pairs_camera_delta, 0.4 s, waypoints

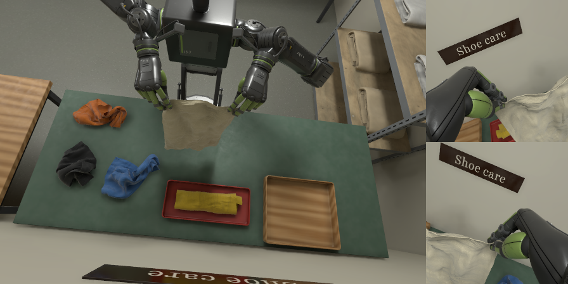R -140 -112 612, 23 70 68, -7 71 -70, 0, tips 13 43 125, 24 49 125, 6 52 125, -10 43 56, -22 42 51. L 62 -98 620, -45 62 64, 5 -70 71, 0, tips 15 -41 125, 24 -46 124, 6 -50 127, -10 -43 56, -22 -42 51. Base. Camera 1005, 8 -33 -94

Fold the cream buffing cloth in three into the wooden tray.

R: position x=-2 y=+0 z=+0 rotation rx=+0.0 ry=+0.1 rz=+0.0 grip=+1 thumb thumb_x=+7 thumb_y=+41 thumb_z=-24 index index_x=-6 index_y=-20 index_z=-11 middle middle_x=-1 middle_y=-20 middle_z=-13 ring ring_x=+0 ring_y=+0 ring_z=+0 little little_x=+0 little_y=+0 little_z=+0 | L: position x=-2 y=+0 z=+0 rotation rx=-0.1 ry=+0.2 rz=-0.1 grip=+1 thumb thumb_x=+5 thumb_y=-41 thumb_z=-24 index index_x=-8 index_y=+17 index_z=-9 middle middle_x=-3 middle_y=+21 middle_z=-14 ring ring_x=+0 ring_y=+1 ring_z=+1 little little_x=+1 little_y=+1 little_z=+0 | base forward=+1 left=+28 turn_left=+0.0
